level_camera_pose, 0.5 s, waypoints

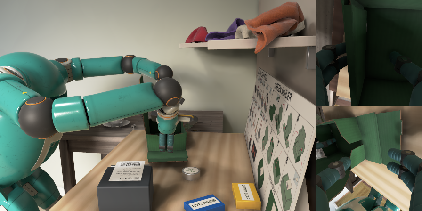R 20 282 843, 0 73 69, -13 68 -72, 56, tips 0 -37 146, 12 36 147, -12 36 146. L 19 345 1168, 0 99 10, -1 10 -99, 60, tips 0 39 146, 12 -38 146, -12 -38 146. Base. Camera 1192, -1 21 98, 100 4 0
R505570461500573569487568428056t500500500i500500500m500500500 L505586542500599510499510401060t500500500i500500500m500500500 B500500500

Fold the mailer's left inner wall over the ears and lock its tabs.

R504576459501574567499567426056 L505592541500599511499511401060
